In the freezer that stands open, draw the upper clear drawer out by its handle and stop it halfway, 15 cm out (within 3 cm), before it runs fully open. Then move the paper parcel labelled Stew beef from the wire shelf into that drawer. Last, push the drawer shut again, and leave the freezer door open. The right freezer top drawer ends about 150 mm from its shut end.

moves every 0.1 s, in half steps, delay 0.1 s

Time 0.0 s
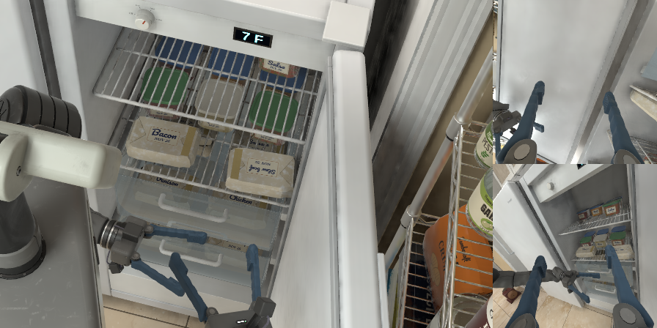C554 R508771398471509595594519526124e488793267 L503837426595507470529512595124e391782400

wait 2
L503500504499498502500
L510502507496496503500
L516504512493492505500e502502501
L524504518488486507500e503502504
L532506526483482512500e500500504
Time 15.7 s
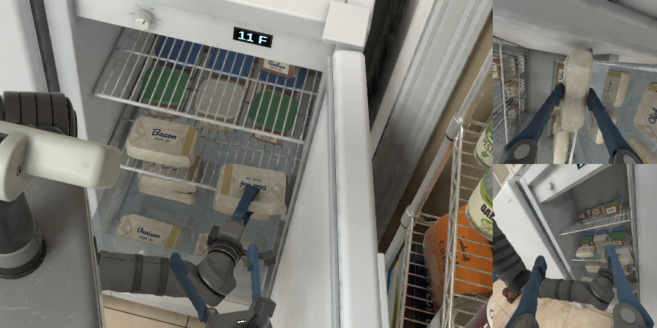C554 R509771398471509595594519526124e488793267 L530835467532527591492596474045e428797405

L448466413463504507500e428482443
L443476415461504508500
L442494426459506507500
L451508445466506506500
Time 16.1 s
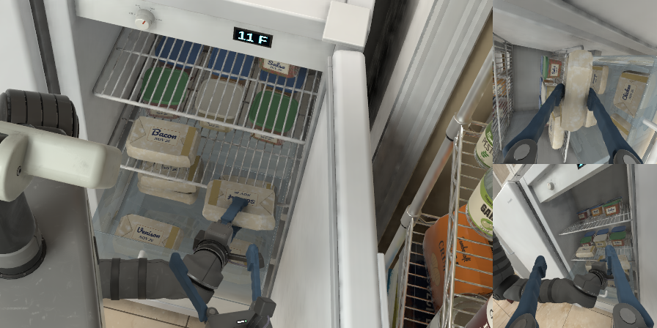C554 R509771398471509595594519527124e488793267 L522832454533548582487588454045e417794396

L463516462473504505500
L478512481483502503500
L489506490
hold
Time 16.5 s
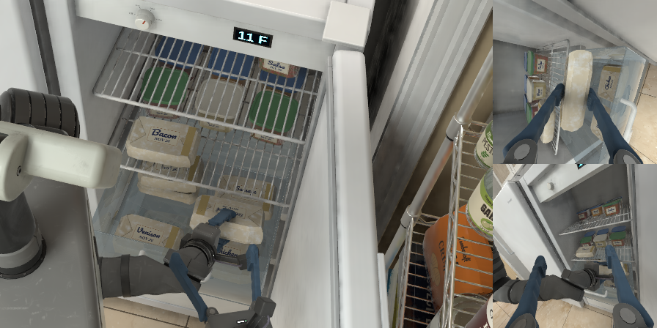C554 R509771398471509595594519526124e488793267 L517835449533559574484581443044e412792394

hold
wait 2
L501506503497500501500
L502518505491500500500
L503538512480500504500
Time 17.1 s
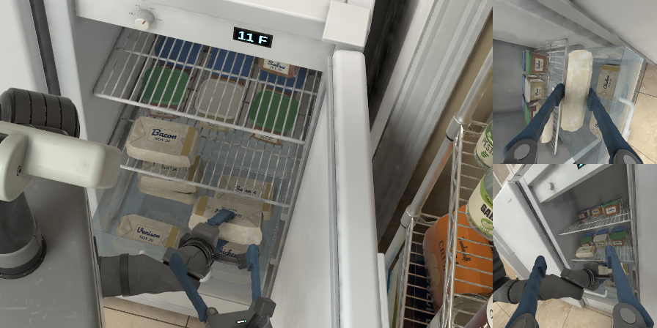C554 R508771398471509595594519526124e488793267 L517835449533560573484580442044e413792394

L503556517473500505500
L505572522465500508500
L508584526461500508500e531514542
L507588532461500508500e536514550
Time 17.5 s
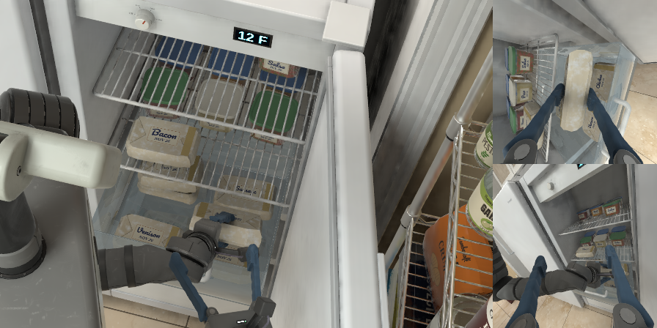C554 R508771398472509595594519526124e488793267 L518845452531571563481569431044e416794397

L509586537463500507500
L508580544471500506500
L511572547478500505500
L510566549485500504500
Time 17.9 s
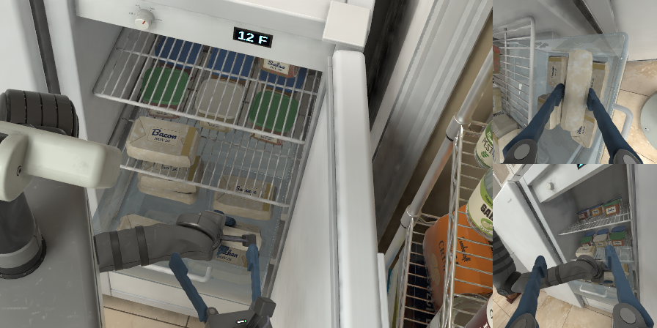C554 R509771398472509595594519526124e488793267 L519859458527584548478554419044e422796406

L509560546490500502500
L509550537493500501500
L504538529
L504524515
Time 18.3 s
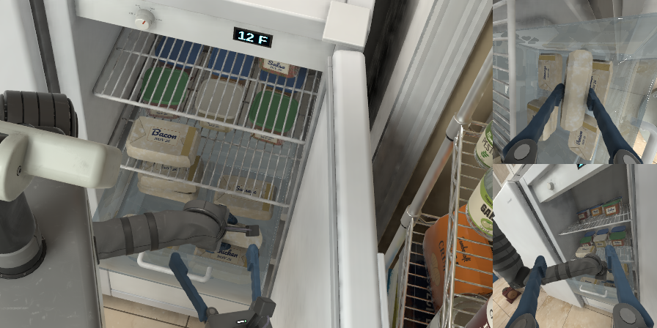C554 R508771398472509595594519526124e488793267 L521869465526587542478548415044e426797413

L500518509500500500535
L501512503
hold
hold
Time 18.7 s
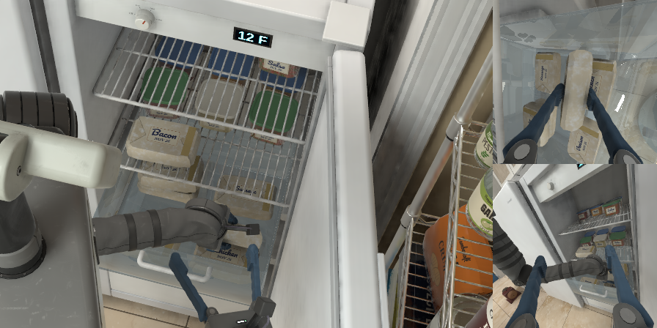C554 R508771398471509595594519526124e488793267 L521872467526587542477548415058e426797415

hold
hold
L498500499497500501505
L499504497495500502500
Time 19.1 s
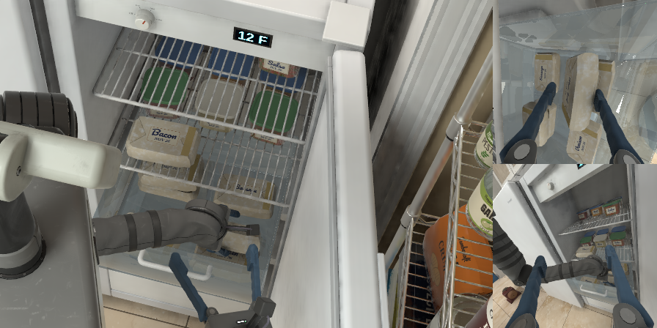C554 R508771398471509595594519526124e488793267 L521872467526587542478548415084e426797415

L500508496490500502511
L500520491480500506500
L497528488470500508516
L498536486463500509500
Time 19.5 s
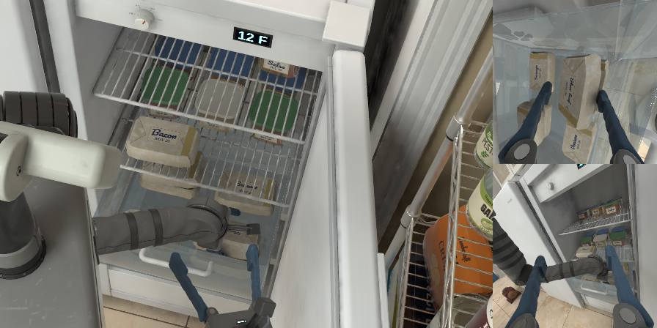C554 R508771398471509595594519526124e488793267 L521874466524590536477542412101e428797416

L498538481461500508500
L499532484466500506500
L498522486473500505500
L500512491483500503500
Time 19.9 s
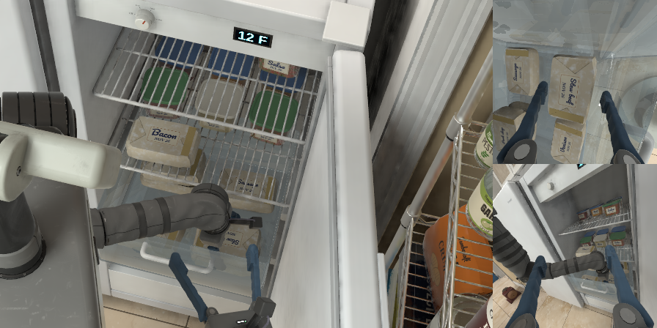C554 R508771398472509595594519526124e488793267 L521879463521596519476523406112e433797420

L500506496490500502500
hold
hold
hold
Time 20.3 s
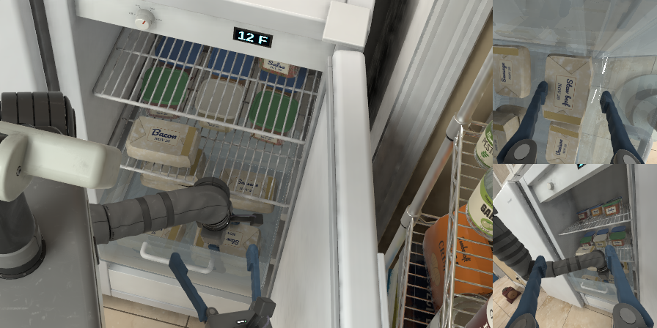C554 R508771398471509595594519526124e488793267 L521880462519597513475518405112e434797421

hold
L501492503500500500494
L499482506500500500478
L502462510503500499500
L501444512504500500460
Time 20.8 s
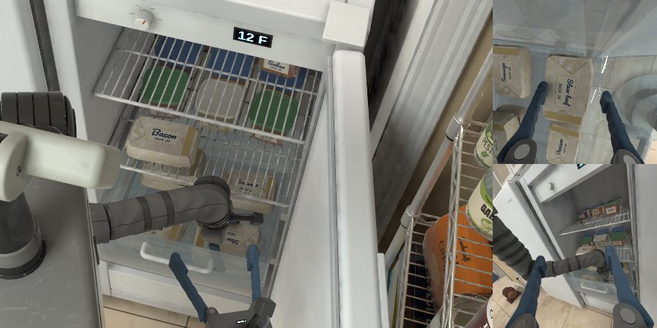C554 R508771398471509595594519526124e488793267 L521879463519597513475518405112e433797421

L501424507512500499460
L501410503517500497460
L498396495525500494460
L497384488529500494473
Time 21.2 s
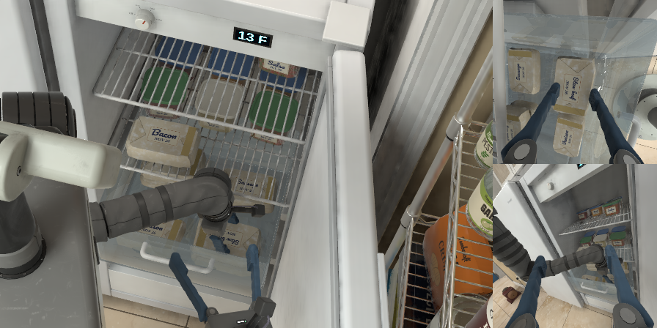C554 R508771398471509595594519527124e488793267 L521867464521596519475524406053e430797418

L493386477529500494500
L489394468526498497500
L479420452523498498500
L467448435525496499500
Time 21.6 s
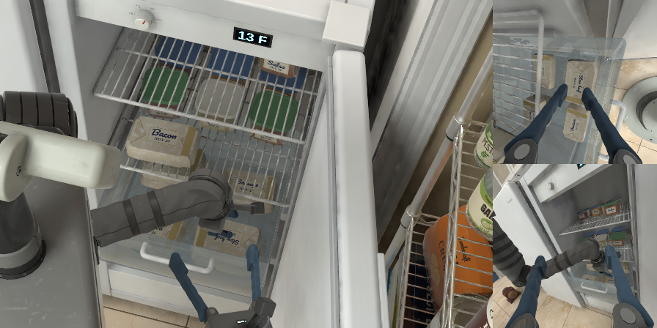C554 R508771398471509595594519527124e488793267 L520850461524592533477538410032e425797410

L455482423528494498500
L446506414529494499500
L437522414532494498500
L430532415534494499500
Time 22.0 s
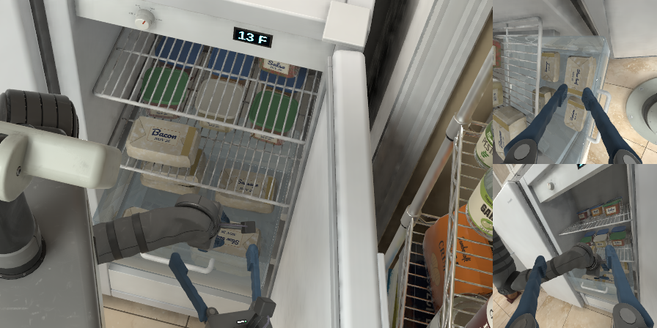C554 R508771398471509595594519527124e488793267 L513847449523586546479550416032e414794400

L421542420535494497500
L418548425532494498500e431464458
L427544439528496498500e446470470
L443534453523496498500e462478477
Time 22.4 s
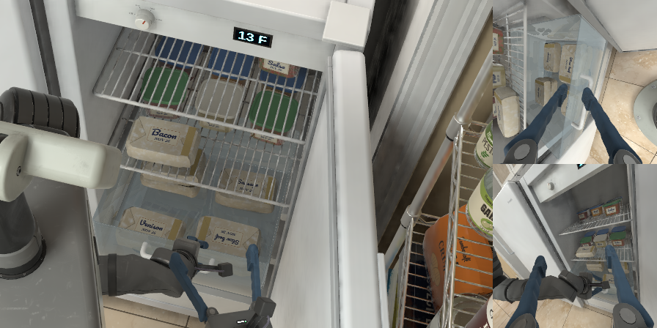C554 R508771398471509595594519527124e488793267 L501853437522576561483565426032e403788393

L463522471
hold
hold
hold
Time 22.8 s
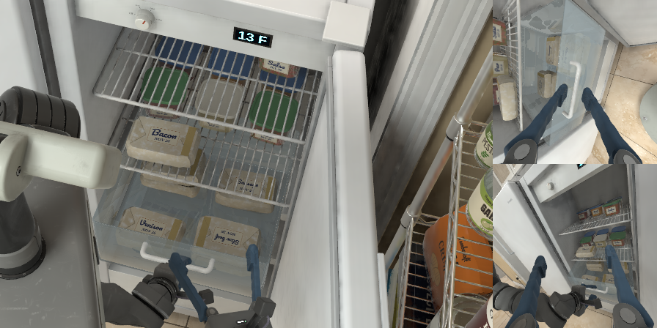C554 R508771398471509595594519526124e488793267 L495857433522570568485571431032e400787391

hold
hold
L501508507
L504516515
L506530529
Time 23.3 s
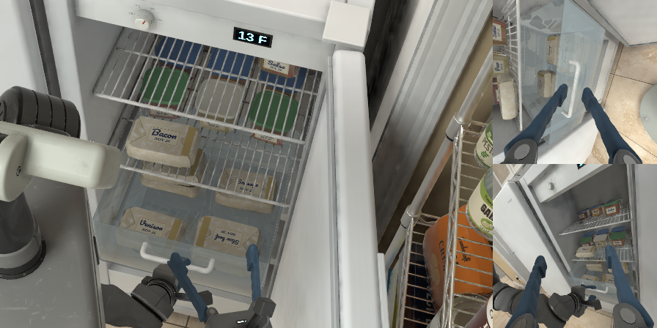C554 R508771398471509595594519526124e488793267 L495858433522570568485571431032e401787392

L508540539
L510544545
L509544542
L509534533
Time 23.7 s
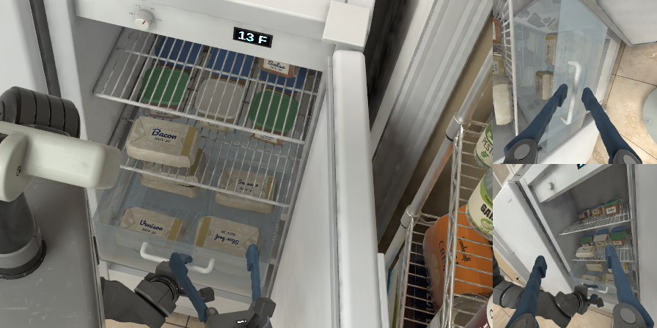C554 R508771398472509595594519526124e488793267 L496863439522570568484571431032e404789396

L505524522
L502514514
hold
L501502503
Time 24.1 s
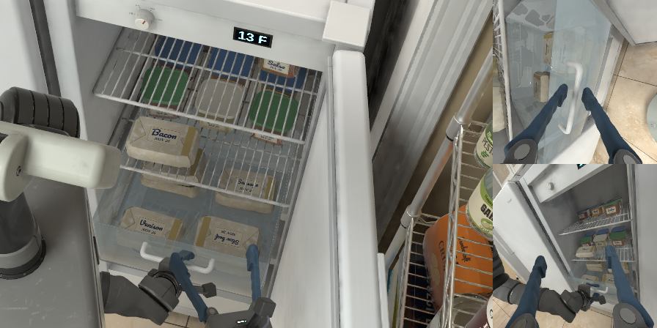C554 R508771398471509595594519526124e488793267 L497867442522570568484571431032e405790398

L502500501500500500468
hold
hold
hold
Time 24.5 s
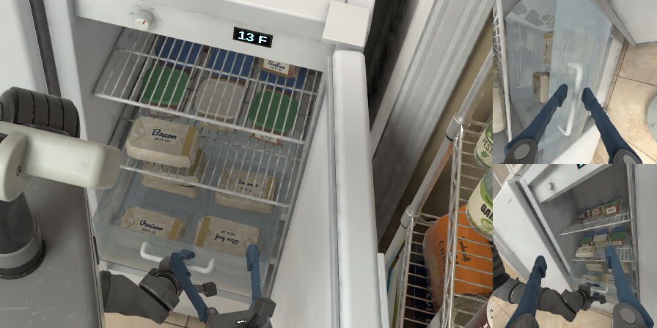C554 R508771398471509595594519526124e488793267 L497867443522570568484571431018e405790398

hold
hold
L501496503
L503496517
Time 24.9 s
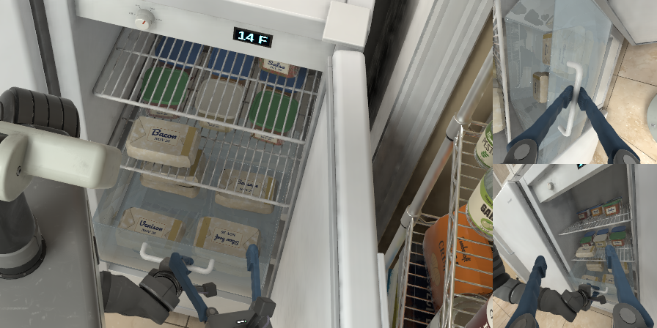C554 R509771398471509595594519526124e488793267 L497868442522570568484571431005e405790398

L506496534
L512496559
L516496577
L519496589e516510559
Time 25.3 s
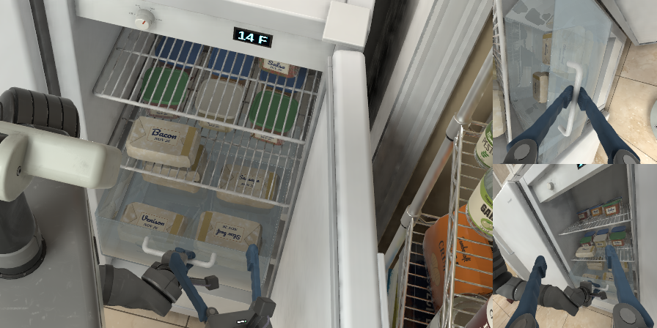C554 R509771398471509595594519526124e488793267 L498868449522571567484571431005e407791402

L519496594
L519496589
L517496584
L515496571
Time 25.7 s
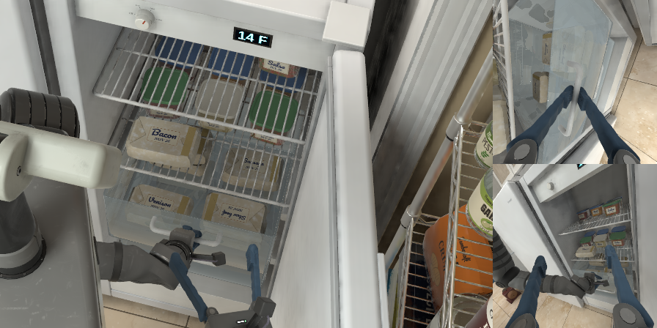C554 R508771398472509595594519526124e488793267 L502868464521571567484571431004e410792412

L512496559
L510496545
L507496532
L504496524
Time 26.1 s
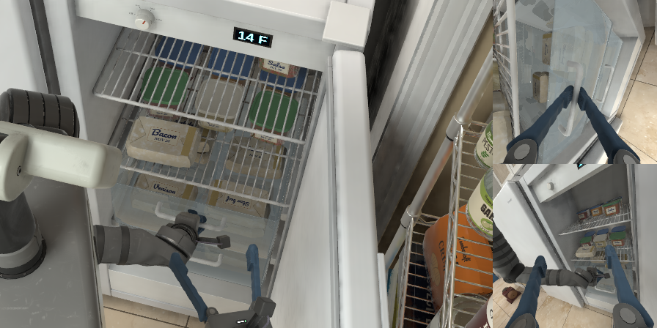C554 R509771398472509595594519526124e488793267 L504868472521571568484571431004e412793417

L503496517
L502496514
L501496512
L502496510
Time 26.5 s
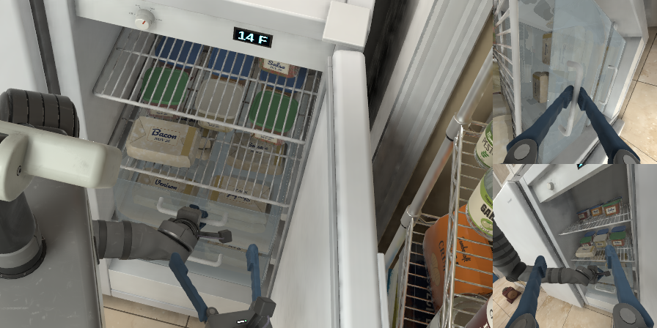C554 R509771398471509595594519526124e488793267 L504868475521571568484571431004e413793418

L501496507
L501496507
hold
L500496504
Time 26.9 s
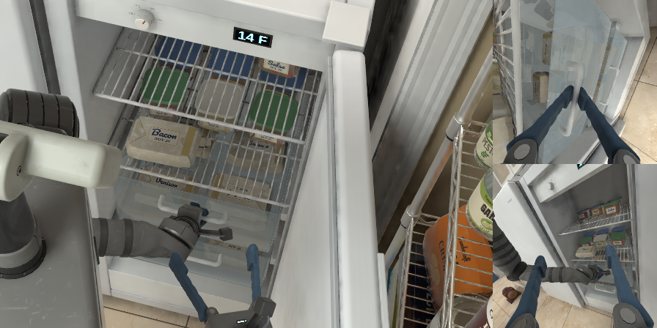C554 R509771398471509595594519526124e488793267 L505868476521571568484571431004e413793419

L500496504
L500496504
L500496504
hold
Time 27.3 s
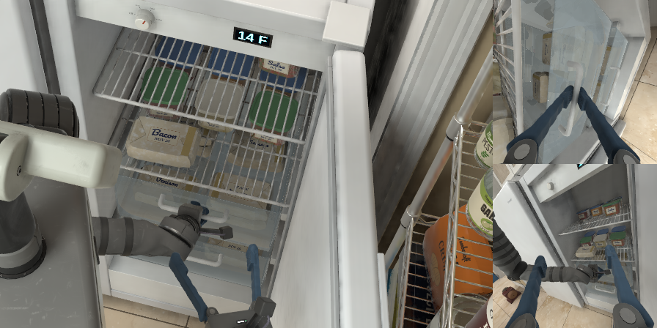C554 R509771398471509595594519526124e488793267 L505868477521571568484571431004e413793419

hold
hold
L498496499500500500521
hold
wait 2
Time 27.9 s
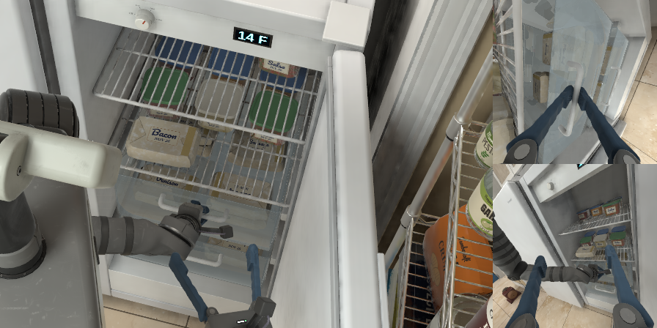C554 R508771398471509595594519526124e488793267 L505867477521570568484571431025e413793420

L499500497
L497490488
L494478475
L489456453
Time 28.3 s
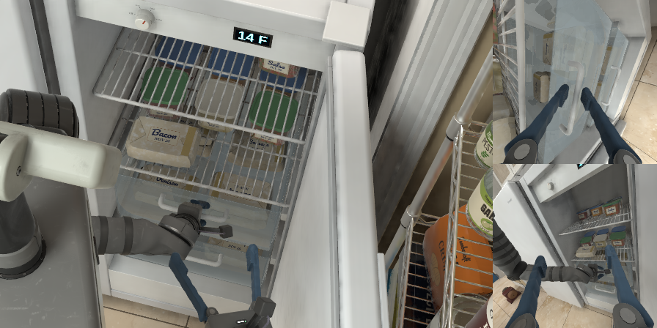C554 R508771398471509595594519526124e488793267 L504867476521571568484571431027e412793418

L485438430500500500540e464492454
L480424408500500500540
L477424396500500500540
L479434401502500501540
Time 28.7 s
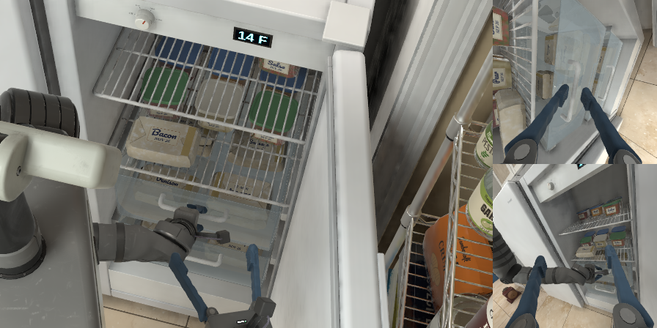C554 R508771398471509595594519527124e488793267 L502857465522571567484570431028e406791410

L482448418502500501540
L488468446502498501538
hold
hold
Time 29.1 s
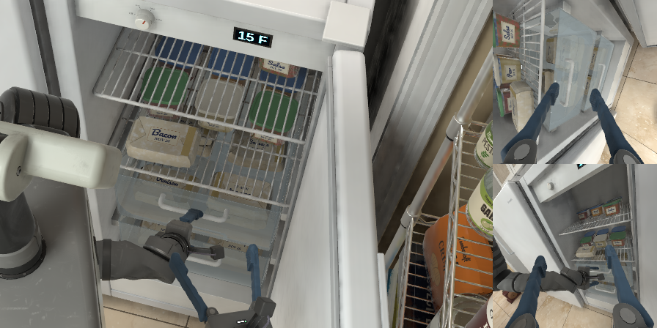C554 R508771398471509595594519527124e488793267 L499850453521571568484571431067e403789402

hold
L499498497
hold
hold
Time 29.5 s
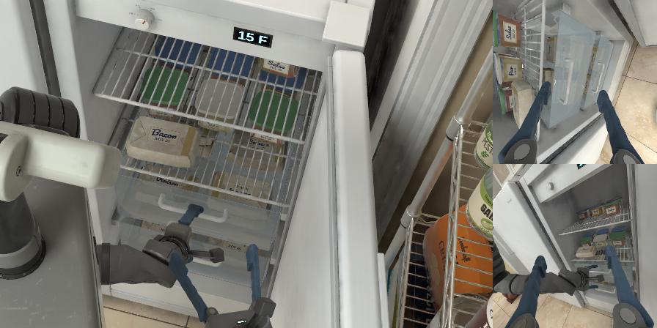C554 R508771398471509595594519526124e488793267 L499849452521570568484571431100e403789401

L500500500
hold
hold
hold
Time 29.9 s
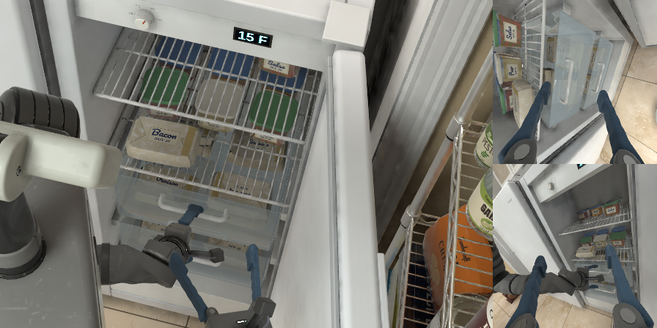C554 R508771398471509595594519526124e488793267 L499849452521570568484571431100e403789401

hold
hold
hold
hold
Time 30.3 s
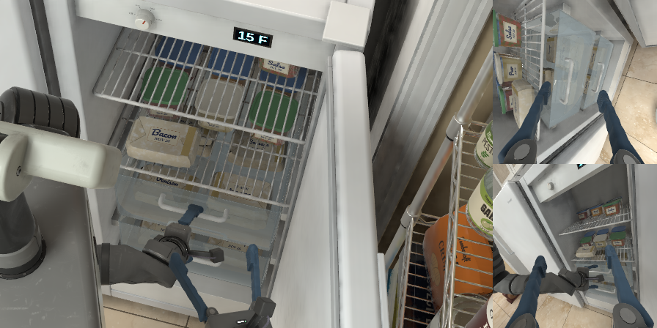C554 R508771398471509595594519526124e488793267 L499849452521570568484571431100e403789401

done
